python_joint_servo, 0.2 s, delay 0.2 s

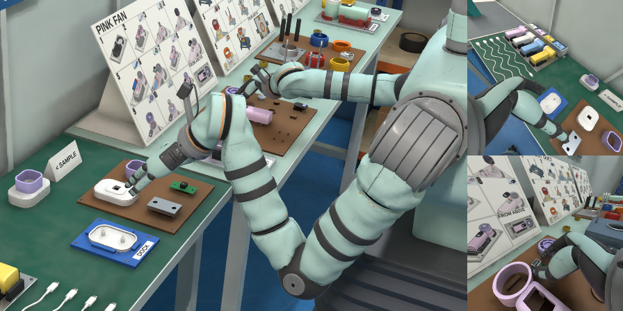R joints 17 46 -14 83 16 -55 133, 575 -471 20, 68 21 -70, 30 -95 0, 10, tips 13 23 104, 13 55 106, 5 37 62. L joints 25 0 -2 128 45 -138 147, 486 177 175, 51 -56 -66, -36 -83 43, 81, tips 13 10 103, 18 -89 104, 3 -90 105. Torso joints 271. Base. Camera -34 1239 897, 29 -82 -50, -92 -38 10
right.servo_j([0.305, 0.796, -0.248, 1.443, 0.281, -0.956, 2.316])
right.gripper.move(0.010)
right.move_thumb(0.013, 0.023, 0.104)
right.move_index(0.013, 0.055, 0.106)
right.move_middle(0.005, 0.037, 0.062)
left.servo_j([0.433, 0.007, -0.027, 2.226, 0.787, -2.410, 2.570])
left.gripper.move(0.081)
left.move_thumb(0.013, 0.010, 0.103)
left.move_index(0.018, -0.089, 0.104)
left.move_middle(0.003, -0.090, 0.105)
torso.move(0.271)
base.move(0.000, 0.000, 0.000)

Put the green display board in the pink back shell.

right.servo_j([0.340, 0.792, -0.288, 1.394, 0.265, -0.940, 2.336])
right.gripper.move(0.011)
right.move_thumb(0.013, 0.022, 0.105)
right.move_index(0.013, 0.056, 0.106)
left.servo_j([0.435, 0.004, -0.026, 2.227, 0.789, -2.415, 2.571])
